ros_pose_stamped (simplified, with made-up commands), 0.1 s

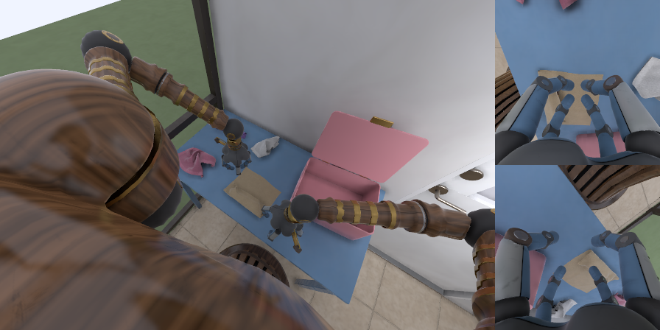R 326 48 897, 1 17 -99, -3 99 17, 91, tips 0 -60 179, 49 0 179, 0 50 179, -50 0 179. L 452 362 895, 0 0 -100, 70 71 0, 26, tips 0 23 178, 23 0 178, 0 -23 178, -24 0 178. Base. Head 35 58. Camera 93 42 1686, 43 30 -85, 57 -82 0
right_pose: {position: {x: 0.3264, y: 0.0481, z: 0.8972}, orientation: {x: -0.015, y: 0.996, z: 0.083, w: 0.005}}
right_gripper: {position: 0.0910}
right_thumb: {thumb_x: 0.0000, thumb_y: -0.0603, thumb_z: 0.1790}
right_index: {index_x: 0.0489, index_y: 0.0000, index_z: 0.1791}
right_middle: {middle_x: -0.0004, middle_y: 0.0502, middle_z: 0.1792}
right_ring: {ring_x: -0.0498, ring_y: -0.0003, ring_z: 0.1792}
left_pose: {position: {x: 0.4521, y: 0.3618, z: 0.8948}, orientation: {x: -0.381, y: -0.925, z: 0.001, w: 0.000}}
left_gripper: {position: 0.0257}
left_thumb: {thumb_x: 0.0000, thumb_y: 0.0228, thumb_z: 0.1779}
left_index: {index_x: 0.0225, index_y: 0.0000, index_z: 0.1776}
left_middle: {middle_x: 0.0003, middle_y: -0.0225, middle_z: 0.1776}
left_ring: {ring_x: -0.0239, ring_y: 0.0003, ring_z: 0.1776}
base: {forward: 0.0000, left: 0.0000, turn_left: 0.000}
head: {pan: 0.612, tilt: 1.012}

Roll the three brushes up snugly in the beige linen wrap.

right_pose: {position: {x: 0.3312, y: 0.0696, z: 0.8956}, orientation: {x: 0.042, y: 0.997, z: 0.068, w: 0.003}}
right_gripper: {position: 0.0684}
right_thumb: {thumb_x: 0.0000, thumb_y: -0.0483, thumb_z: 0.1790}
right_index: {index_x: 0.0369, index_y: 0.0000, index_z: 0.1791}
right_middle: {middle_x: -0.0004, middle_y: 0.0372, middle_z: 0.1792}
right_ring: {ring_x: -0.0368, ring_y: -0.0003, ring_z: 0.1792}
left_pose: {position: {x: 0.4616, y: 0.3614, z: 0.8918}, orientation: {x: -0.381, y: -0.925, z: 0.001, w: 0.000}}
left_gripper: {position: 0.0179}
left_thumb: {thumb_x: 0.0000, thumb_y: 0.0188, thumb_z: 0.1759}
left_index: {index_x: 0.0165, index_y: 0.0000, index_z: 0.1746}
left_middle: {middle_x: 0.0003, middle_y: -0.0165, middle_z: 0.1746}
left_ring: {ring_x: -0.0169, ring_y: 0.0003, ring_z: 0.1746}
head: {pan: 0.611, tilt: 1.012}
